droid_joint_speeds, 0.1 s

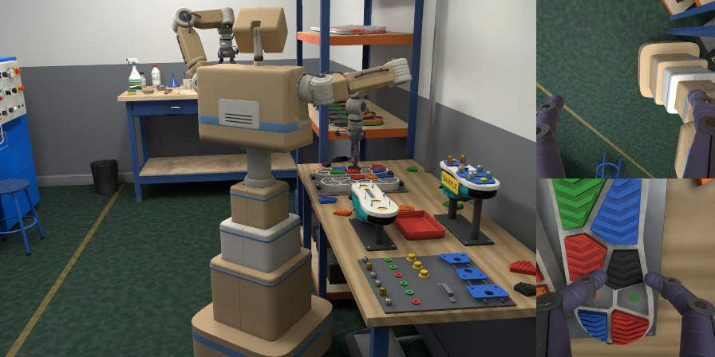R joints 107 45 -120 131 -68 -4 139, 289 -288 67, 0 1 -100, 84 55 0, 39, tips 0 -28 146, 0 28 147. L joints -4 146 30 108 -82 58 -138, 287 372 384, 0 0 -100, 0 -100 0, 126, tips 0 75 146, 0 -74 147. Torso joints 488. Base. Camera -1619 -1163 649, 79 54 -30, 56 -83 -2

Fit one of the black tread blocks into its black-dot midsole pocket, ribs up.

[0.02, 0.01, 0.01, 0.02, -0.01, 0.01, 0.02, 0.86, 0.000, 0.019, 0.000, 0.000, -0.020, 0.001, 0.00, 0.00, 0.00, 0.00, 0.00, 0.00, 0.00, 0.00, 0.000, 0.000, 0.000, 0.000, 0.000, 0.000, 0.000, 0.000, 0.000, 0.00]
